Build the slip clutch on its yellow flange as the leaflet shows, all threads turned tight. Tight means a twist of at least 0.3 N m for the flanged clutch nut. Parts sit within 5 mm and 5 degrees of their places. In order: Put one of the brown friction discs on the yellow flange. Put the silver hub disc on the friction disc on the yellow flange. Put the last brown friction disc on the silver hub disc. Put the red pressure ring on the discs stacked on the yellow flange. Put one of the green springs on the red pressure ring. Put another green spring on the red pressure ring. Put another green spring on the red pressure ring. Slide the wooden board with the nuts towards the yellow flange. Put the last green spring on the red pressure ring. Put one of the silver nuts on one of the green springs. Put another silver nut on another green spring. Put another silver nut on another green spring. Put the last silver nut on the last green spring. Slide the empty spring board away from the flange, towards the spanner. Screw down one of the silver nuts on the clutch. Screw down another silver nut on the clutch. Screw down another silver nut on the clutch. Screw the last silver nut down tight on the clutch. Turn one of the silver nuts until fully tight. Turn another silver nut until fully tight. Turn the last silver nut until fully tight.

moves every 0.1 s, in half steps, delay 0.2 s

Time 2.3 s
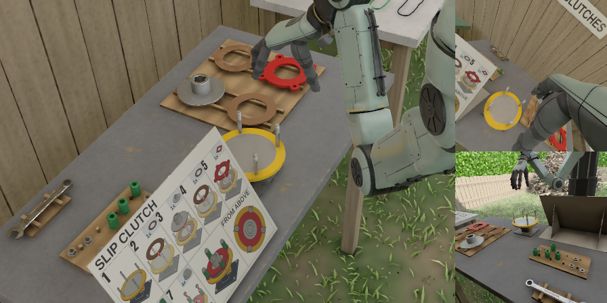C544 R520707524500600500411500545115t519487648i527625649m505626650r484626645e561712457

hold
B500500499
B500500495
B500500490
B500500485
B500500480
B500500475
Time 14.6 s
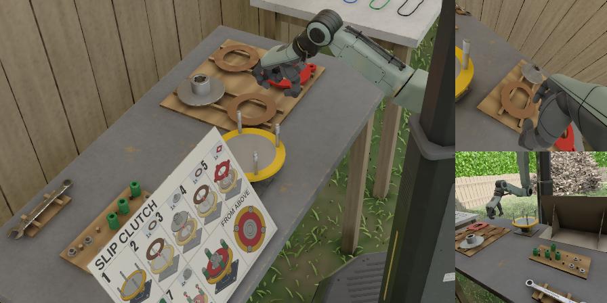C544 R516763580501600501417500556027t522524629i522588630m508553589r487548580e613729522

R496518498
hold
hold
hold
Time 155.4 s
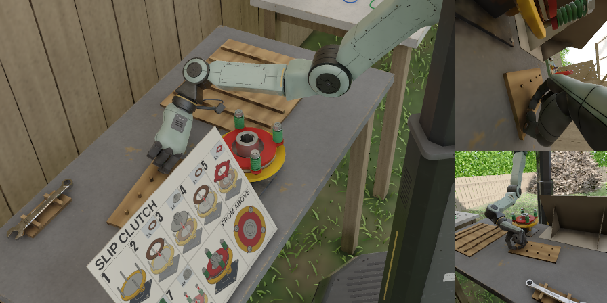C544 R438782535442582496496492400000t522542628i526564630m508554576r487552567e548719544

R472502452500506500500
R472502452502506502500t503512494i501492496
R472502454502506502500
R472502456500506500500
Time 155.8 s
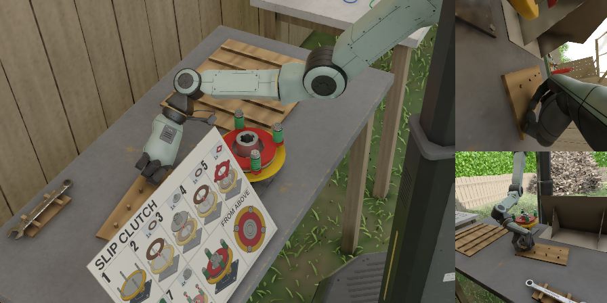C544 R431782525443582498492492401000t522542628i526564630m508554576r487552567e544717540

R474502456500506500500
R474502460500506500500
R477502462500508500500
R481502467500506502500
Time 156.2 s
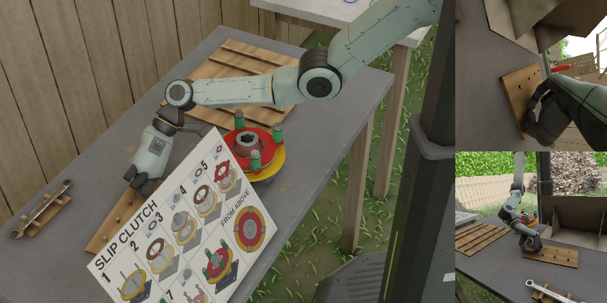C544 R425782516443582501488493401000t522542628i527564630m508554576r487552567e540714535

R488502479
hold
hold
R500502500500502500500
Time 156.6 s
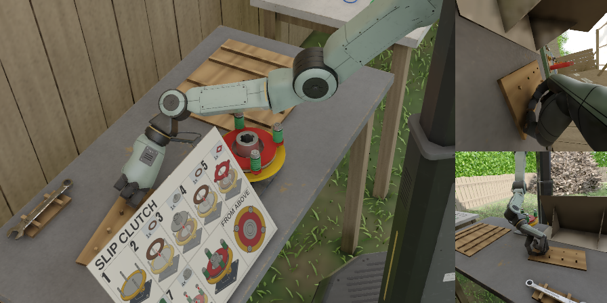C544 R421782510443582503484492402000t522542628i527564629m508554576r487552567e537712532

hold
hold
R500500500t503509495i500493497
Rt501503498i500498499
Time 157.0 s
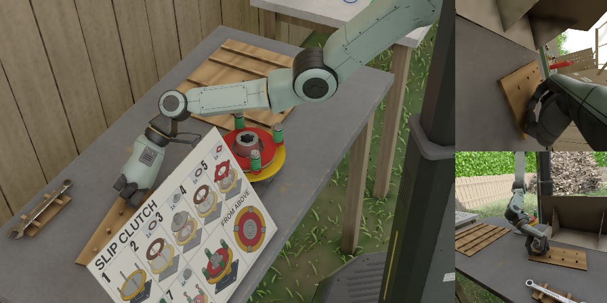C544 R421782509443582503483492402000t522542628i527564629m508554576r487552567e537712532

R500498500t500499500i500500499
Ri500501500
Ri500501500
Rt500499500i500501500
Rt500497500i500503500
Rt500493500i499510500m500499504r500498503
Rt501490501i498513501m500498508r500497507
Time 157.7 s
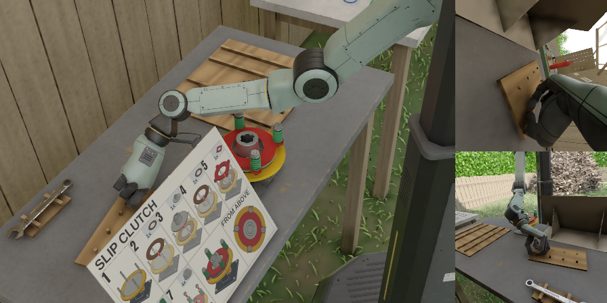C544 R421782509443582504483492402001t522540629i527566630m508554576r487552567e538712532

Rt500492500i497512501m500498509r500497508
Rt500496500m500500507r500498508
R500498500t500500499i498503500m500501506r500499506
R500488500e498488500
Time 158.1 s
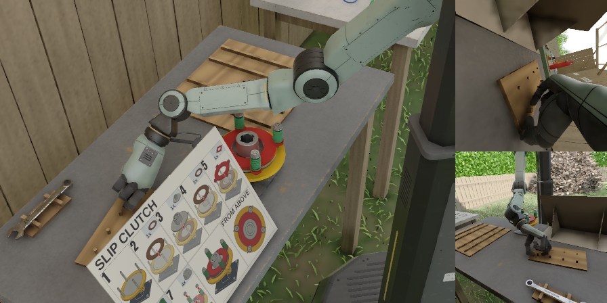C544 R421782509443582504483492402016t522531629i525580631m508552584r487549574e538712532

R500476500t500501500i499500500e498474500
R500464500e498462500
R502454500e502460500
R502444500e504460500
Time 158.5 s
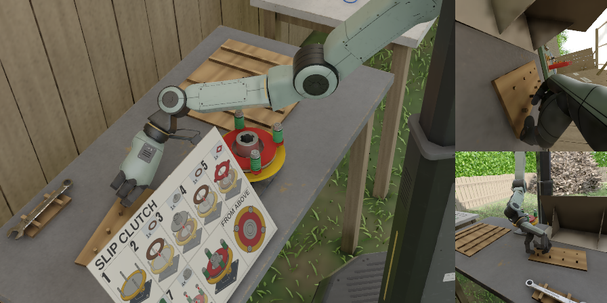C544 R421778509443582504483492402017t522531628i523581631m508553589r487548579e538709532

R502450500e502458500
R500454500e498456500
R498456500e498456500
R498458500e498458500
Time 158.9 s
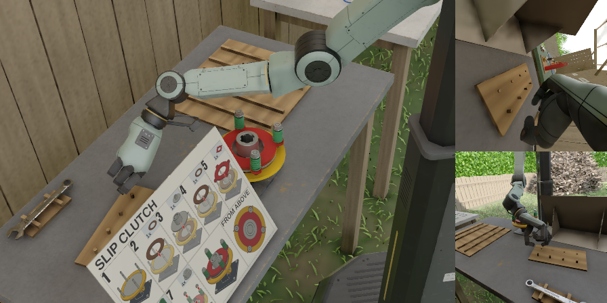C544 R421767509443582504483492402017t522531629i523581631m508553589r487548579e538700532

R500462500e498458500
R502460500e500458500
R500454500e500458500
R500458500e498458500
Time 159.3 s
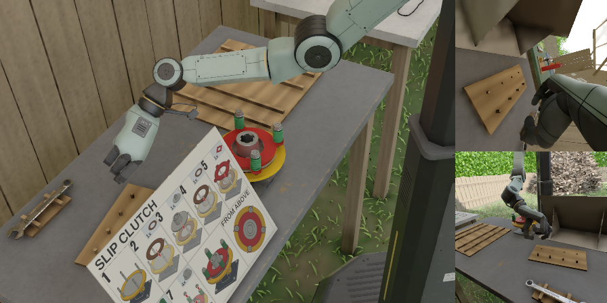C544 R421757509443582504483492402017t522531629i523581631m508553589r487548579e538691532

R500464500e498458500
R500472500e496456500
R500484500e496470500
hold
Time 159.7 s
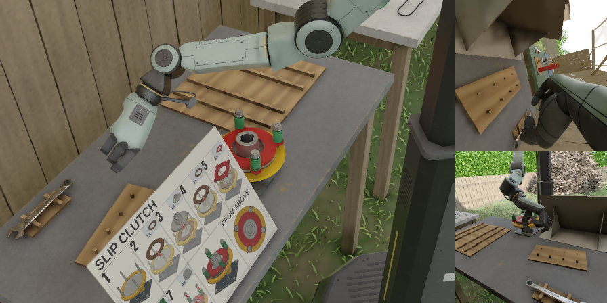C544 R421749509442582504483492402017t522531629i523581631m508553589r487548579e538681532

hold
hold
hold
B500500499
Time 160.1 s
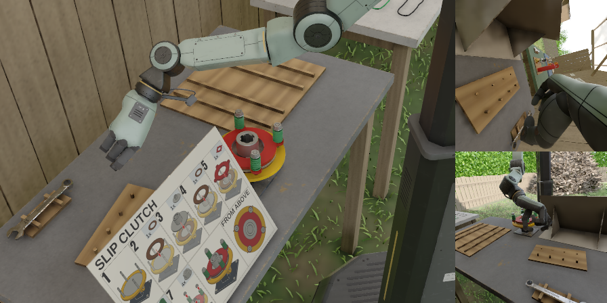C544 R421748509443582504483492402017t522531629i523581631m508553589r487548579e537678532

B495500494
B485500484
R502498500 B474500477
B465500473
R501498494 B457501465
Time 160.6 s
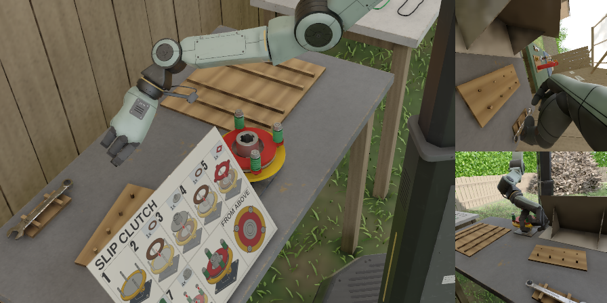C544 R421748515443582506479492403017t522531629i523581631m508553589r487548579e539678532

B450501456
B446501451
B444501447
R500500502 B443501444
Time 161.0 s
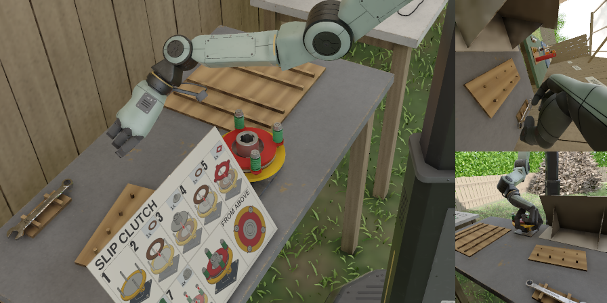C544 R425747520444582513467492406017t522531629i523581631m508553589r487548579e543678522

B445501445
B450501447
B456501453
B463500461
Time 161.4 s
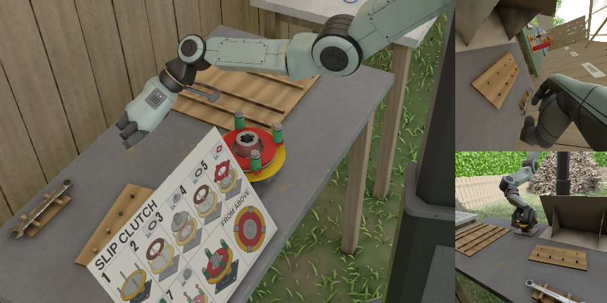C544 R430747527447582523451492413017t522531629i523581631m508553589r487548579e547678508

R500500502 B472500470
B483499479
R500500502 B493499489
R500500502
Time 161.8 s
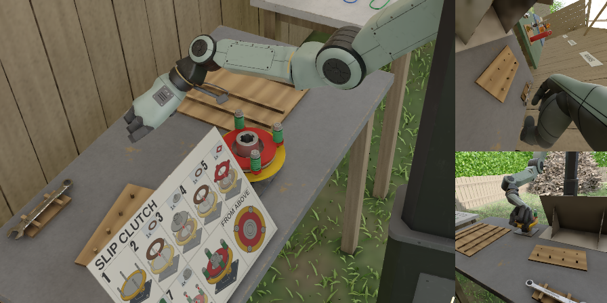C544 R434747531450582529441493420017t522531629i523581631m508553589r487548579e549678499

hold
hold
hold
hold
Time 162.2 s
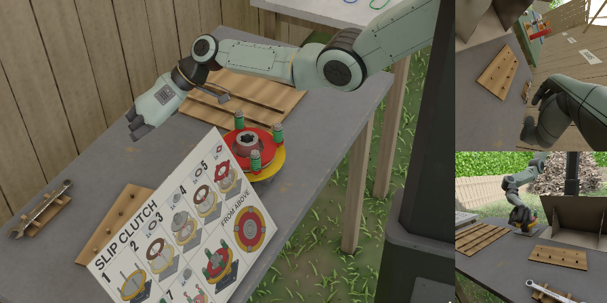C544 R435747532451582530439492421017t522531629i523581631m508553589r487548579e549678498

hold
hold
R520498496495504494500t500501500i500498500 B500500500
R539496491489508487500i500498499
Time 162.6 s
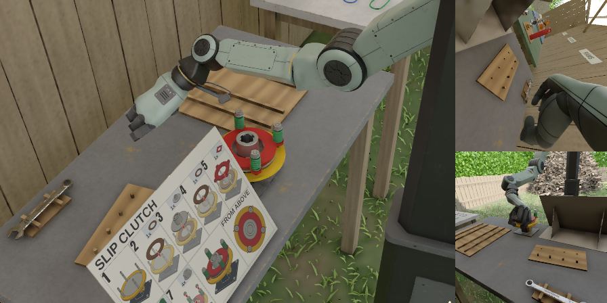C544 R435747532451582530439493421017t522531629i523581631m508553589r487548579e549678498

R563492485482510479500t501505499i501495498m500500498r500500498
R581488481477514472500t500501500i500499500m499500501r500500501
R600490477473518464500t501504499i501496499m500500499r500500499
R608490477470520460500t500499500i500502501m500500502r500500501
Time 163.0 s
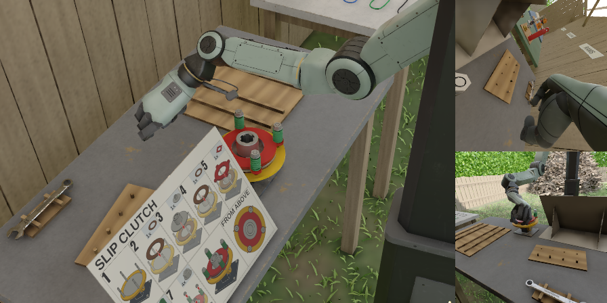C544 R444747530460588525435492425014t522533628i523579630m508553589r487548579e554683495

R601492479473518464500m500500501r500500501
R585492481475516468500
R563494485482512475500t500499501
R541498490486506483500
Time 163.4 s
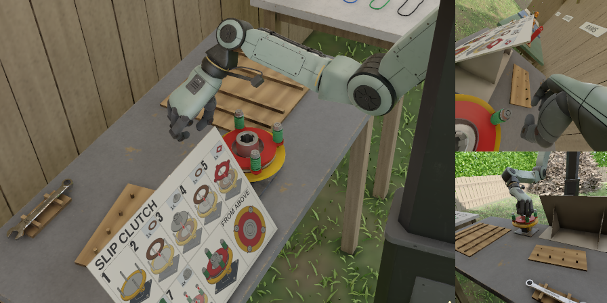C544 R467745524486599510423496436012t522534628i524578630m508553589r487548579e564690492

R520500496493502491500
hold
hold
hold
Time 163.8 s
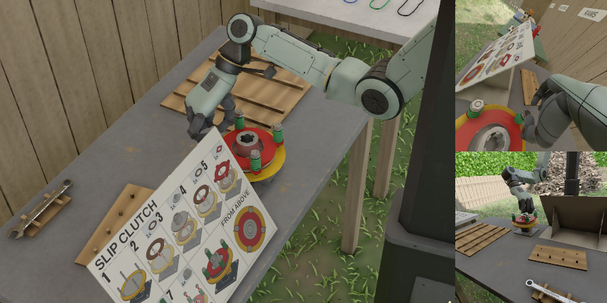C544 R478744521499600500419500441014t522533629i524579630m508553590r487548580e568692491

hold
R502508502
R502518502
R502524500
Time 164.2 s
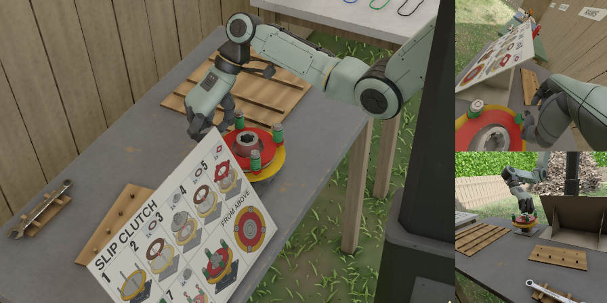C544 R478744521500600500419500441014t522533629i524579630m508553590r487548580e567692491

R500520500t500502500i500499500
R500512500t500505500i500495500
hold
Ri500495500
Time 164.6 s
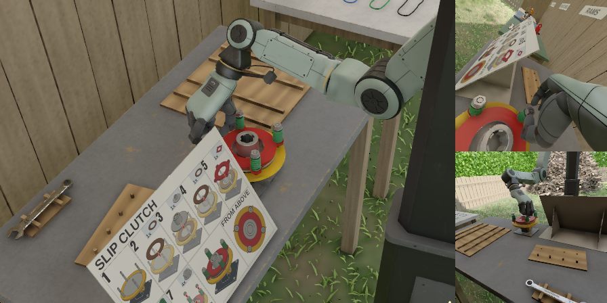C544 R478749522500600500419500441013t522534629i524579630m508553590r487548580e567692491

Rt500497500i501495500
Ri501495500
Rt500498500i500499500
Rt500503498i500497498m500500499r500500499
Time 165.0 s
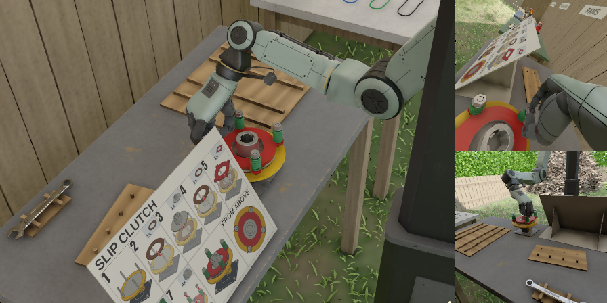C544 R478749522500600500419500441007t522537629i524573631m508553590r487548580e567692491

Rt501509496i501493496m500500496r500500497
Rt501513494i502488493r500500496
Rt501513494i502487493m500500496
Rt502515494i503485493m500500496r500500496
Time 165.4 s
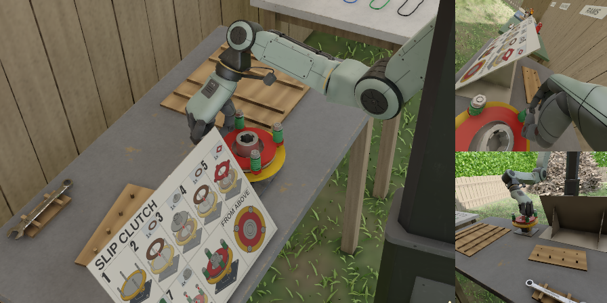C544 R478749521500600500419500441007t522537628i524572631m508553588r487548579e567692491

Rm500500496
Ri503485492m500500496r500500497
Rt501515493m500500496r500501497
hold
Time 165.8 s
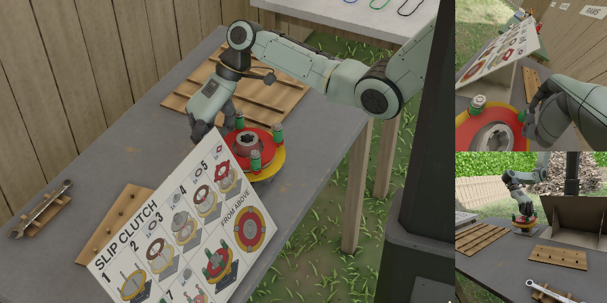C544 R478749521500600500419500441006t523537629i524572631m508553583r487548574e567692491

Rm500500497r500501497
Rm500501497r500501497
R500502500500508500500
R500502502500522500500
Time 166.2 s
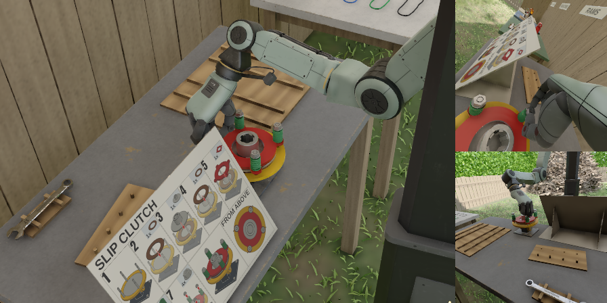C544 R478749521500600500419500441006t522537629i524572631m508553579r487549571e567692491

R502502502500544500500m500501499r500502499
R502502502500562500500
R502502504500570500500
R502502504500568500500
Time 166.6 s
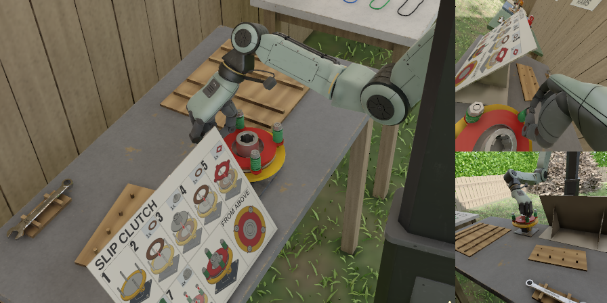C544 R478749522500600500410500456007t522537629i524572631m508554576r487550568e571695488

R502502502500564502500
R502502502500562502500
R502502502500560500500
R504502502502558500500
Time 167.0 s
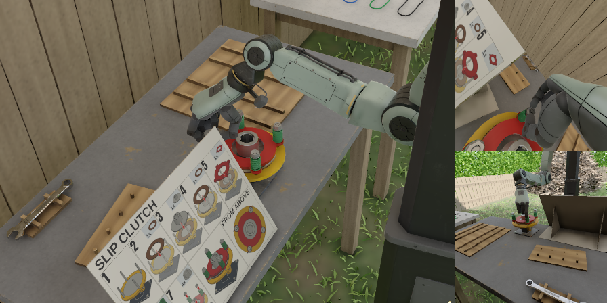C544 R478749522500600499400500505007t522537629i524572631m508555576r487552568e580700479

R504502502502556500500
R504502502500556500500
R504502502500558500500
R504502500500558500500
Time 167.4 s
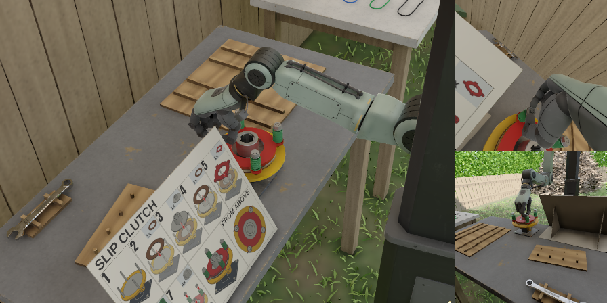C544 R479749522500600500412500548007t522537629i524572631m508555576r487552568e584702473

R502500500500560500500
R502500500500560500500
R502500498500562498500
R502500498500568498500
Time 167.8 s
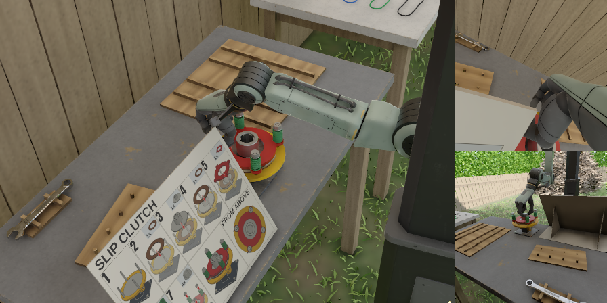C544 R479749522499600499443500582007t522537629i524572631m508555576r487552568e581701470

R502500498500570500500
R502500498500574500500
R502500498500578498500
R502500498500580498500t502512494i502488493
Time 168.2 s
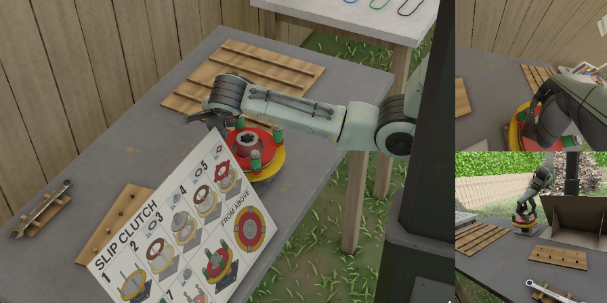C544 R480749522499600500490500599007t522537629i524572631m508555576r487552568e571698470

R502500498500568500500t501505498i501495498
R502500498500552500500t499500500i500501500
R502500500500524500500t500499500
R500500502500492500500i500502500
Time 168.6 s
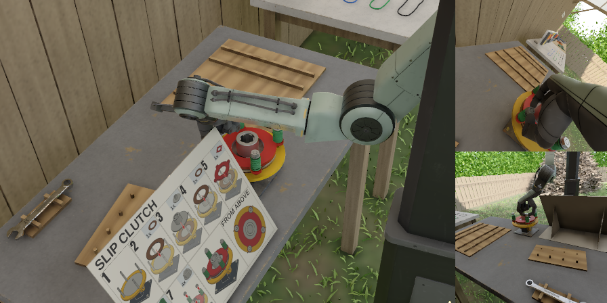C544 R480749521500600500545500589007t522537629i524572631m508555576r487552568e554689473

R500500502500458500500t500498500
R500500502498430500500t500497500i499503500
R500500502500420500500t500496500i499504500m500500501r500500501
R500498504500420502500t500499500i499504500m500499506r500498505
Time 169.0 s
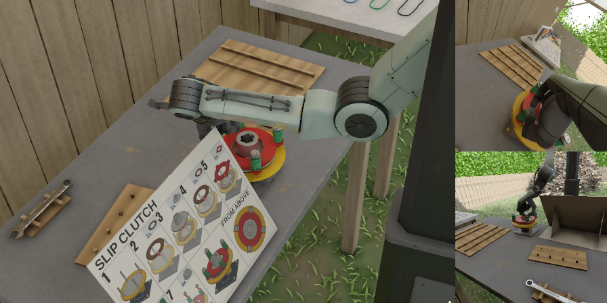C544 R480749521500600500543500590009t522536629i524574631m508555576r487552568e555690472

R498500502500422502500m500500507r500497508
R498500502500426502500t500502500i500501499m500500507r500497508
R498500502500432502500m500500506r500499506
R498498502500436502500m500499505r500500504
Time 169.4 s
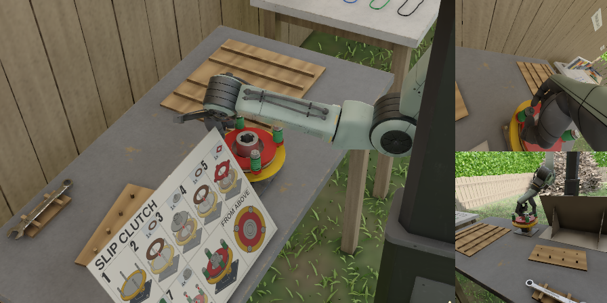C544 R480749522501600499484501599014t522533629i523578631m508554581r487550572e571698470

R498498502500438502500m500498505
R498498502500440502500m500499503
R496498500500440502500
R496500500500442502500
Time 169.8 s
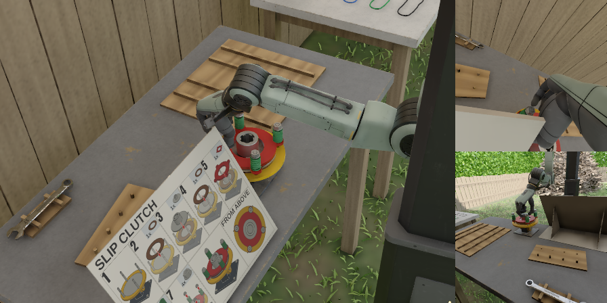C544 R479749522501600500439501579012t522534629i523578630m508553588r487549579e581701471

R498500500498442502500
R498498500498442502500
R498498500500442502500
R498500500500442502500
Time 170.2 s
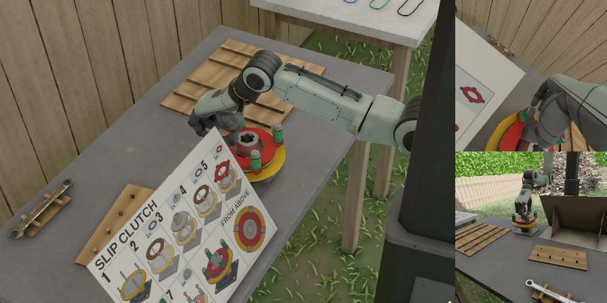C544 R479749522501600500410501544012t522535629i523578630m508552589r487549579e583701473

R498500500498442500500
R496498500498438500500t500504500i500496500
R498498500500434500500t501505500i501495500
R498500500500430500500
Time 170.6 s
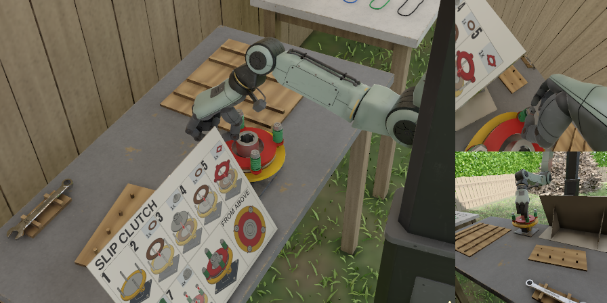C544 R478749522500600500400500501012t522535629i523578630m508552589r487549579e580700479

R498500498498428498500t500498499i500495500
R498498498498424498500t500497499i500495500
R498498498500422498500t500501498i500498499
R500500498500430498500t500508497i501493496m500500497r500500498
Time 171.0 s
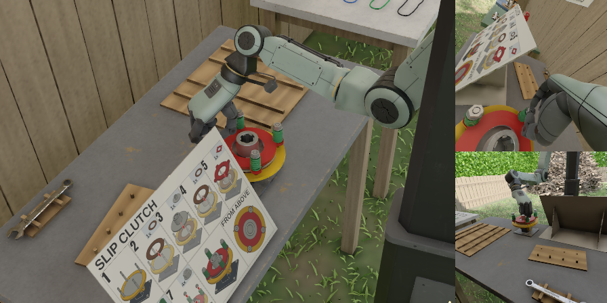C544 R478749521500600500413500450007t523537629i524573631m508552589r487549579e570694489

R502500498500446498500t501513495i502489493m500500496r500500496
Rt501513495i502488493
R502498500500504500500t501513495i503486493m500500496r500500497
R504498500500536500500t501511496i503487494m500500496r500500497
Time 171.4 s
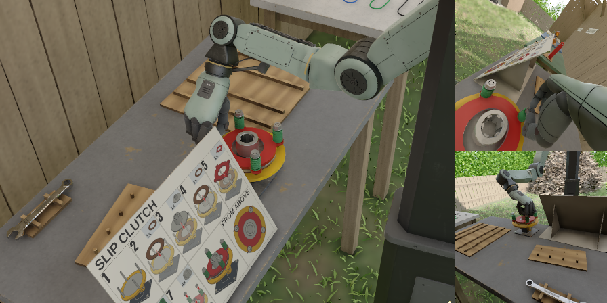C544 R477749521500600500449500414004t523539627i524572630m508553587r487549577e557683499

R504500502500562500500t501509497i502489495m500500496r500500497
R504500502500574500500t501511495i502487492m500500496r500501497
R504502502500576500500t502512494i502486491m500500496r500501497
R504502502500576500500r500501497
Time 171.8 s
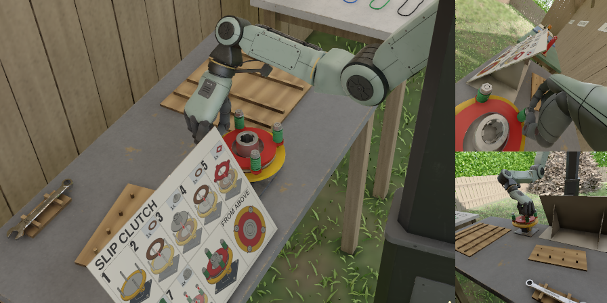C544 R477749522500600500431500427004t522539628i525572631m508553582r487549573e563688495

R504500500500574500500m500501497r500501497
R504500500500570500500r500501497
R504500498500564500500
R504500498502562500500
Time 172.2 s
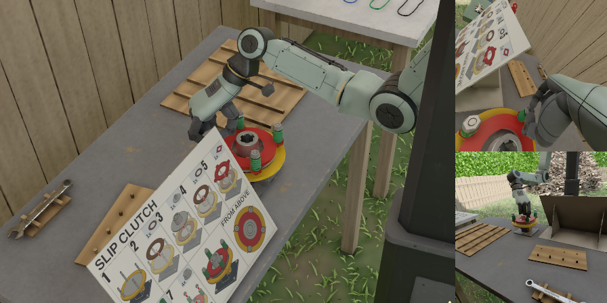C544 R478749522500600499403500476004t523539628i525572631m508553578r487550570e575697484

R504500498502562500500
R504500498502560500500
R504500498500558500500
R504500498500558500500
